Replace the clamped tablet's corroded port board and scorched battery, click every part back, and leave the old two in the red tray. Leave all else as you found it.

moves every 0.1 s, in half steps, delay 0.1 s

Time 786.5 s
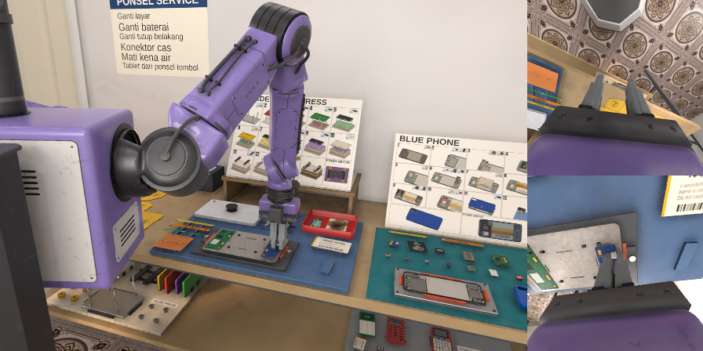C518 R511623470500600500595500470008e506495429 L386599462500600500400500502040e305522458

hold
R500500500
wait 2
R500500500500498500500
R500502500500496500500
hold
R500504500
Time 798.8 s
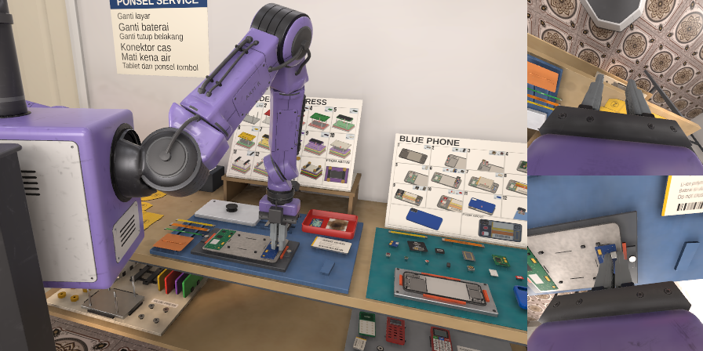C518 R511623470500600500596500470008e507495429 L386599462500600500400500502040e305522458

R500498500
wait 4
R500500500500498500500
hold
R500500500500498500510
R500500500500500500505
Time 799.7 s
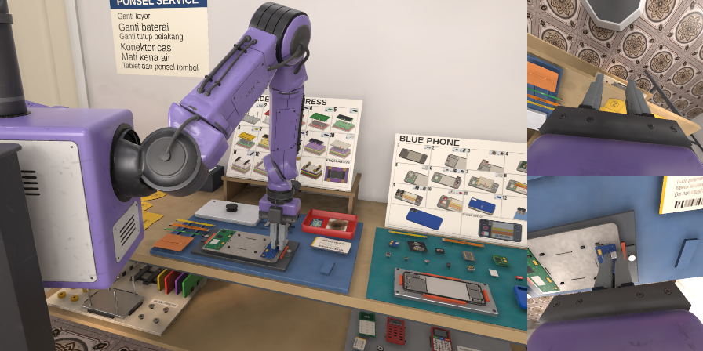C518 R511623470500600500595500468008e506495429 L386599462500600500400500502040e305522458

hold
hold
hold
R500494500
R498488499
R496486492
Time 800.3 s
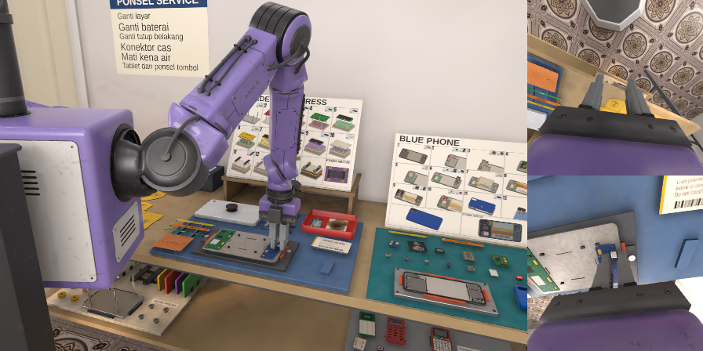C518 R511622470500600500595500468013e506495429 L386599462500600500400500502040e305522458

R493492486
R485498483
R479504485500500500486e485492506
R482508490e488496511
R491508495e494502511
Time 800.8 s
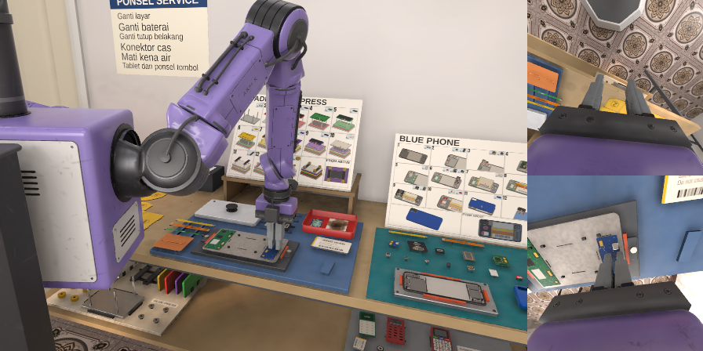C518 R508621468500600500595500468000e504493428 L386599462500600500400500502040e305522458

R498506499e499502507
Re500502503
hold
hold
hold
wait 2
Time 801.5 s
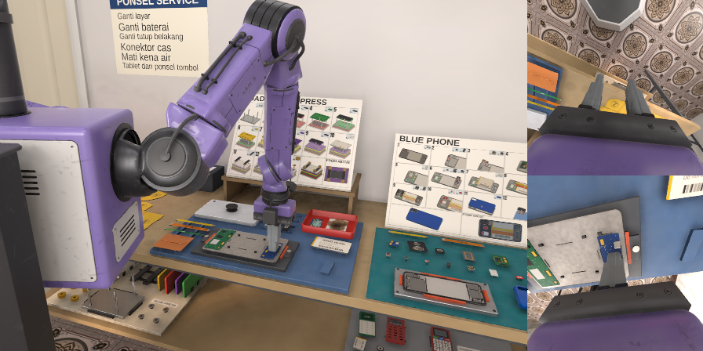C518 R507622467500600500595500468000e504493429 L386599462500600500400500502040e305522458

R498508499
R498516499
R498518499
R500518500
R500520500
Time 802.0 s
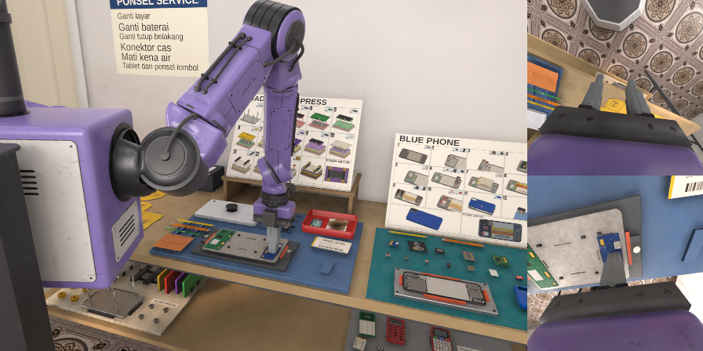C518 R507623467501600500595500468000e504494430 L386599462500600500400500502040e305522458

R500524500
hold
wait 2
R500514500
R499502502
R501486508
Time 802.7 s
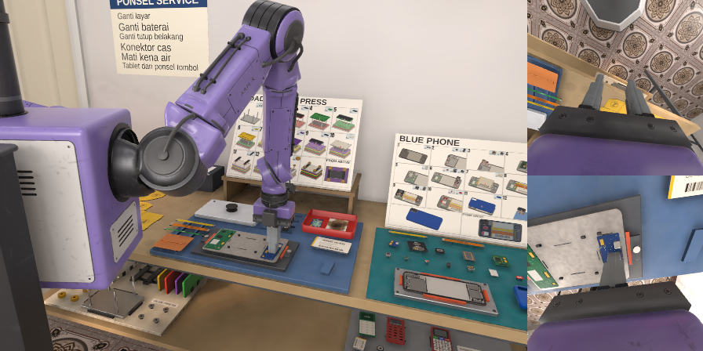C518 R507623467501600500595499468000e504494430 L386599462500600500400500502040e305522458

R505470522
R515466554
R524472584500500500524e511518514
R531484608e512536539
R533494620e511546550
